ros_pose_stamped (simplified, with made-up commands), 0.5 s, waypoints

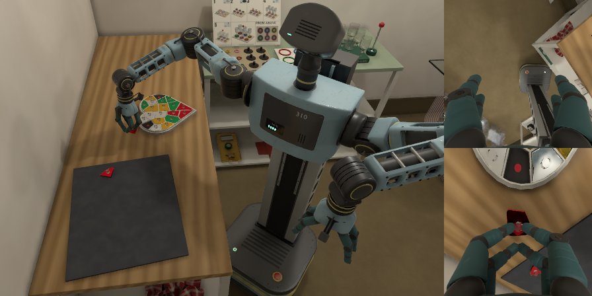R 248 -619 76, 8 -1 -100, -3 100 -1, 9, tips 19 -12 130, 19 13 131, -19 6 128, -19 -5 128. L 405 245 285, 0 0 -100, 0 -100 0, 112, tips 19 66 131, 19 -66 131, -19 -66 131, -19 66 131. Base. Camera 912 262 995, -60 -38 -70, -57 82 4
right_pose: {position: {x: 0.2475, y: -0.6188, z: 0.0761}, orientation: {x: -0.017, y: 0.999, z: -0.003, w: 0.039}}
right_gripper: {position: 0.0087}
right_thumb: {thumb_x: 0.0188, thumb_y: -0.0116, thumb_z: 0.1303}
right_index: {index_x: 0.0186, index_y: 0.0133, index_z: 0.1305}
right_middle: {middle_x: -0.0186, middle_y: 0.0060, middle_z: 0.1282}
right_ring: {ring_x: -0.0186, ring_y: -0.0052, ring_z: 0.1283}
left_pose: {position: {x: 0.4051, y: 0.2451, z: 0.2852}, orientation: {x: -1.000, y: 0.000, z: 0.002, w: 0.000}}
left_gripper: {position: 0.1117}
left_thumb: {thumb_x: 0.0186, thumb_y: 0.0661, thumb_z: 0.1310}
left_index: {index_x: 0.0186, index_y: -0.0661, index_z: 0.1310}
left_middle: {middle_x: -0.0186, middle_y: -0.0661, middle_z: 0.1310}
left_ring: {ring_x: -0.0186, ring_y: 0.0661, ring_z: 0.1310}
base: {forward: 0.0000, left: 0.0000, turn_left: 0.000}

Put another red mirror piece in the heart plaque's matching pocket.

right_pose: {position: {x: 0.1595, y: -0.6270, z: 0.0530}, orientation: {x: 0.128, y: 0.991, z: -0.003, w: 0.036}}
right_gripper: {position: 0.0000}
right_thumb: {thumb_x: 0.0188, thumb_y: 0.0001, thumb_z: 0.1254}
right_index: {index_x: 0.0186, index_y: -0.0048, index_z: 0.1227}
right_middle: {middle_x: -0.0186, middle_y: -0.0054, middle_z: 0.1224}
right_ring: {ring_x: -0.0186, ring_y: 0.0063, ring_z: 0.1227}
left_pose: {position: {x: 0.4053, y: 0.2455, z: 0.2852}, orientation: {x: -1.000, y: 0.000, z: 0.000, w: 0.000}}
base: {forward: -0.0002, left: 0.0000, turn_left: 0.000}
